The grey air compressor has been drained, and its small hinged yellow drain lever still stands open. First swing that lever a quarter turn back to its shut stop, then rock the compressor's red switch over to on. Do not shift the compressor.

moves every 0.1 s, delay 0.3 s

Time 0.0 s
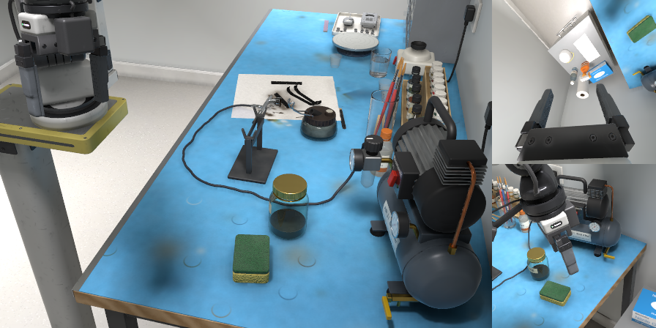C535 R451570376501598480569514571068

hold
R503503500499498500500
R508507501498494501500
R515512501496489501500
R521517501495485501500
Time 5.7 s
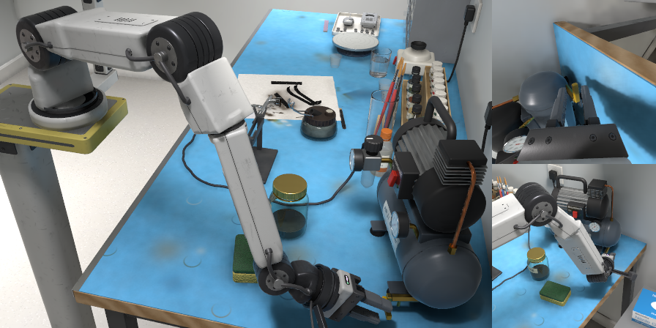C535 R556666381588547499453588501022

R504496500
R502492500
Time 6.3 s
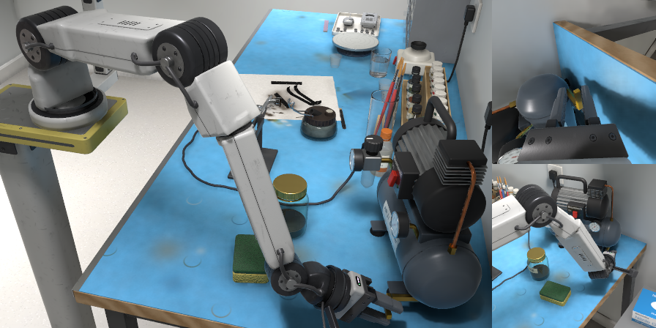C535 R559665382588548499452588501023

R502489507
R502490509
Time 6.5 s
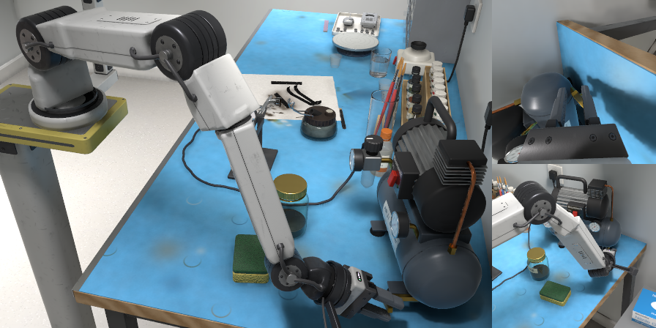C535 R559663382588548499452588501023

R502492510
R502494510
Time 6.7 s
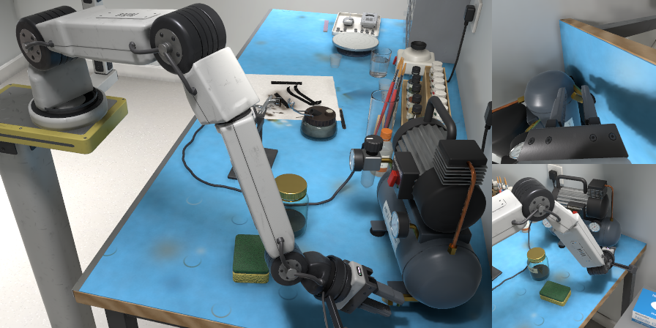C535 R559661383588548499452588501023

R502495510
R502497509
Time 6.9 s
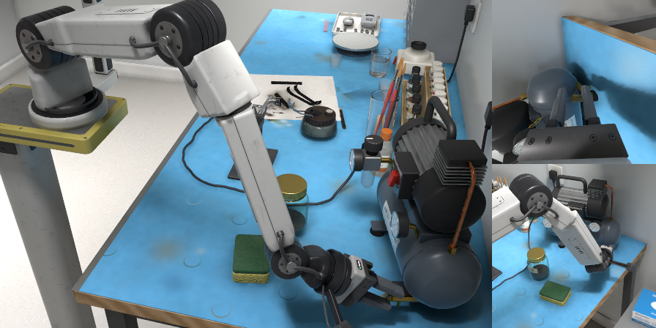C535 R559659384588548499452588501022

R501499507
R501500506
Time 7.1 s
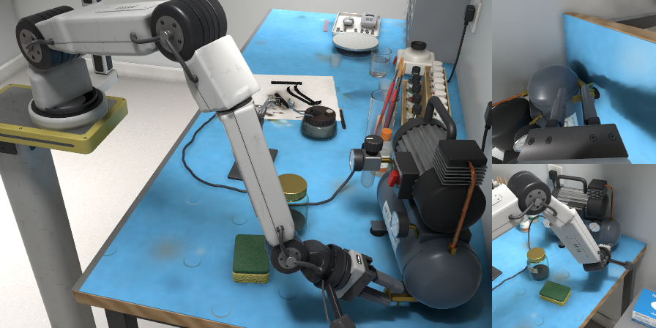C535 R559658386588548499452588500022

hold
hold
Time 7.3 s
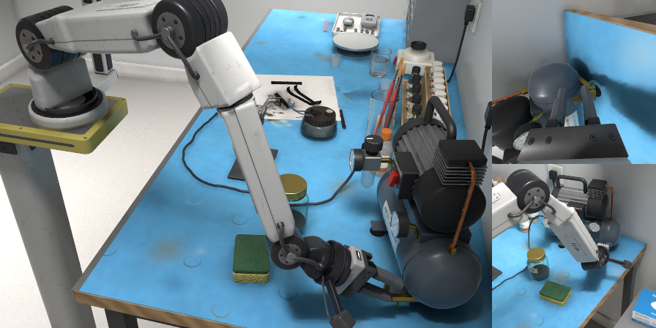C535 R559658387588547499453588501022

R500500500
R498499497
R491494498500500501500
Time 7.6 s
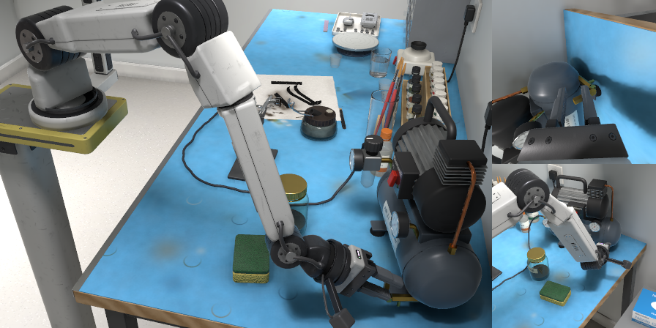C535 R559658387588547498453588500022

R483488503500500503489
R479481513500500505500
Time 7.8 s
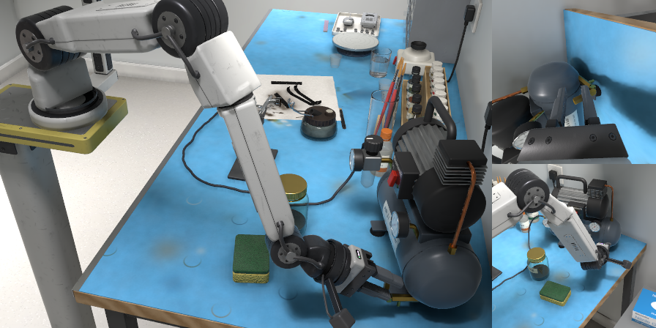C535 R559658387588547499453588500022

R479475523501500506488
R483473531501500505500
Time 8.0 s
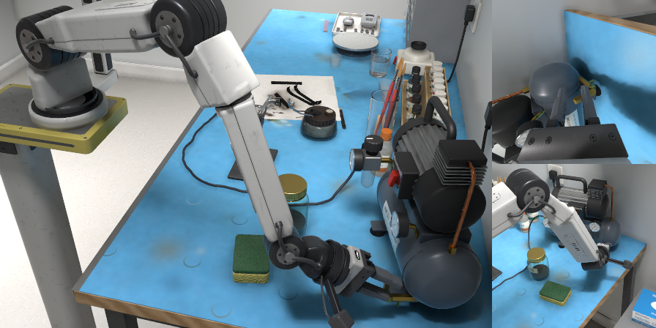C535 R558657387588548499452588500022

R487473534500500505500
R492474536500500505500
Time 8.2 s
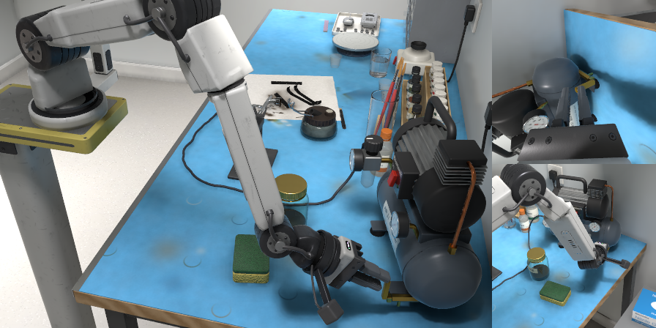C535 R553653389586551499449586500011

R496474537500500505500
R501475537500500505500
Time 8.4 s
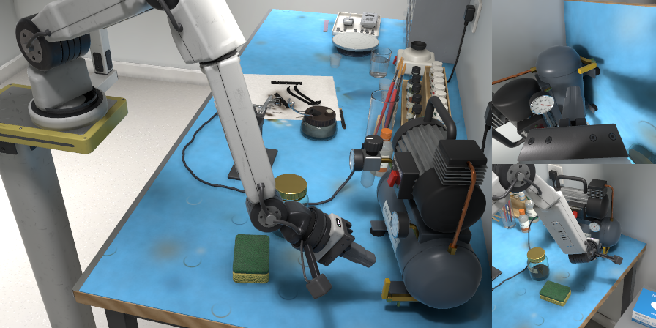C535 R550647395584554499446584501000

R505476535500500505500
R508480528500500504500
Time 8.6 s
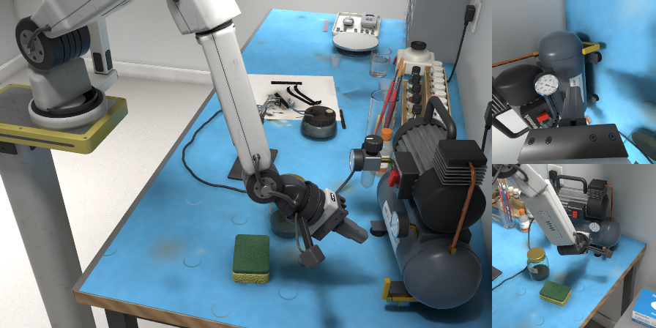C535 R548641403582557499443582501000

R509486520500500503500
R508493510500500502500
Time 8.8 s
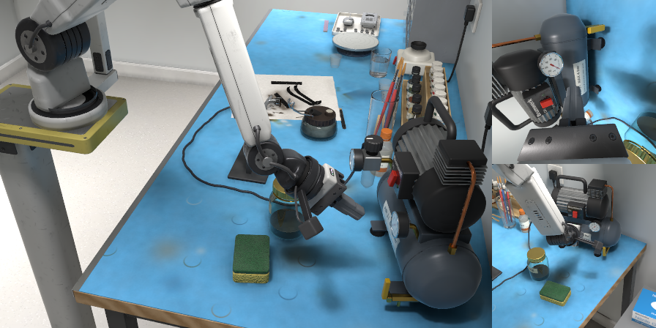C535 R547636411580560499440580501000

R505497504
R502499501
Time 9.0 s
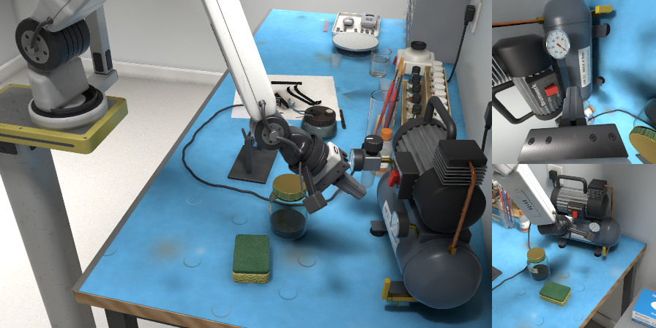C535 R549632417578563499437578501000

hold
R500500500
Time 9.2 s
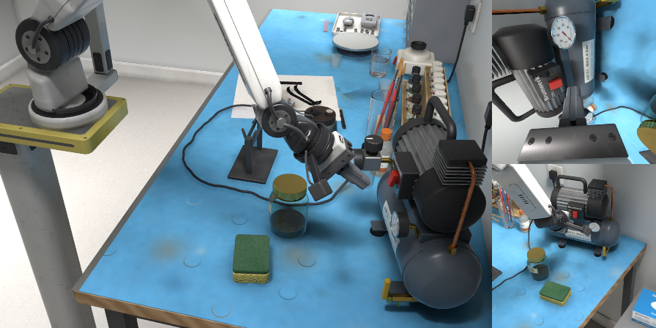C535 R551630420577564499436577501000

hold
R500500500500500501500
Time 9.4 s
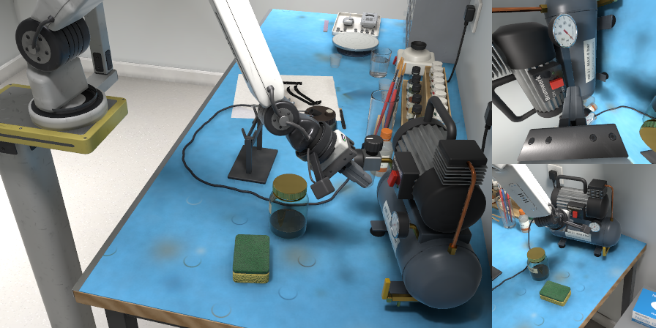C535 R551629420577564499436577501000

hold
hold
R507501500
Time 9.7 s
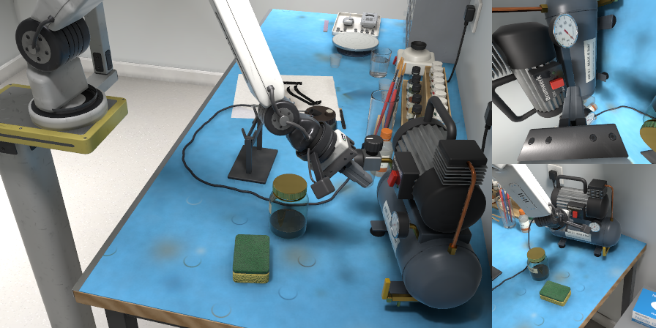C535 R551629420577564499436577501000

R513503500500499499500
R515503500
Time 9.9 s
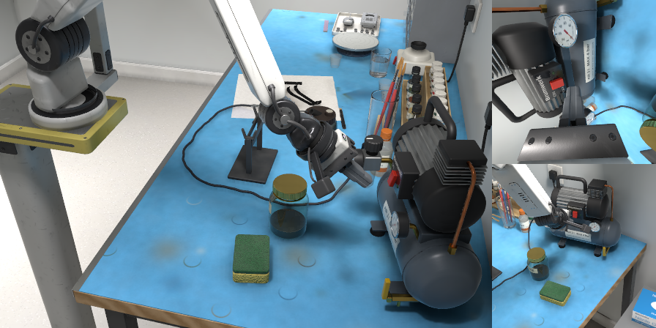C535 R551629420576565499435576501000

R513502500
R510501500
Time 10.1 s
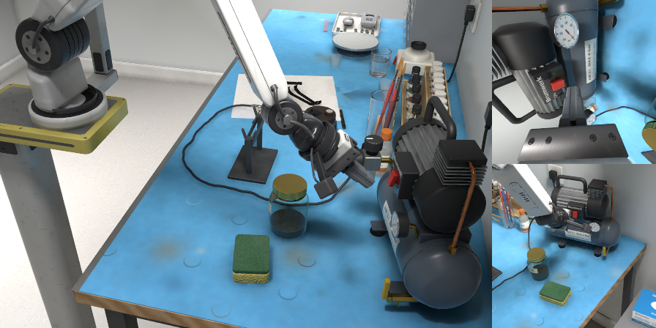C535 R553630420576564499436576501000

R508501500
R506501500
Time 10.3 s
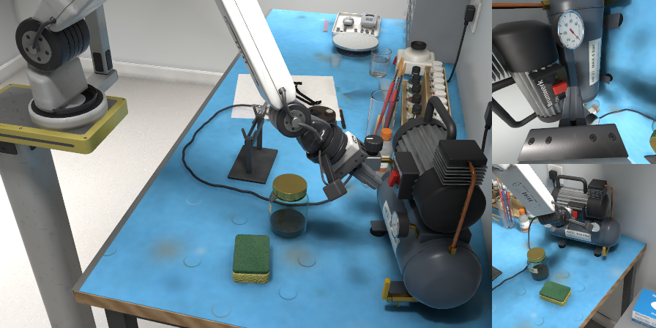C535 R556630420577564499436577500000

R505500500
R506500500
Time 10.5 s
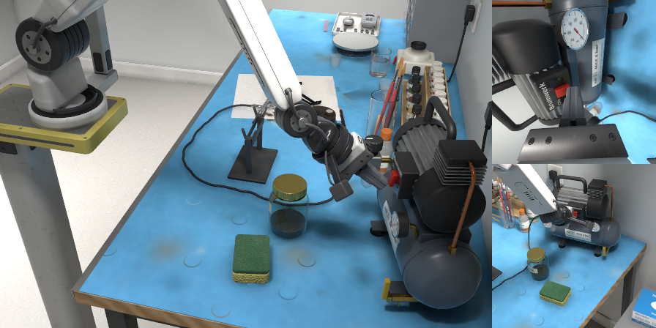C535 R558631420577564499436577500000

R506499500
hold
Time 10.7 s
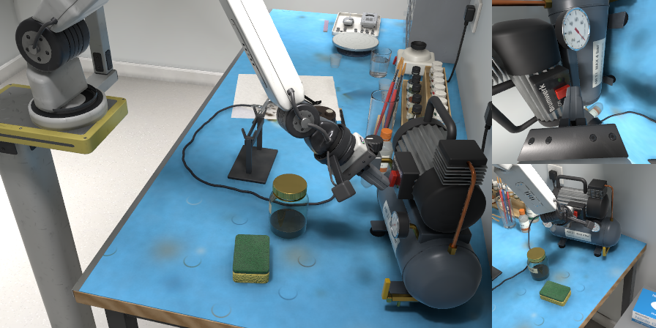C535 R559631420577564499436577500000

hold
R492496500500501502500
